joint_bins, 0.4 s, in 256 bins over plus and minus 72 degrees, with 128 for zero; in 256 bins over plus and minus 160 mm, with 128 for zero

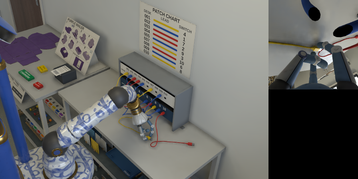R joints 14 56 45 96 105 -68 -42, 570 38 12, 15 -44 -89, 27 -84 46, 32, tips 0 29 102, 18 11 147, -19 11 146. Torso joints 501. Base. Camera -183 -1025 1291, 43 68 -59, 85 -53 0

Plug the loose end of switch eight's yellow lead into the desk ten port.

128 128 128 128 128 128 128 53 128 128 128 125 126 128 130 126 128 128 128 128 128
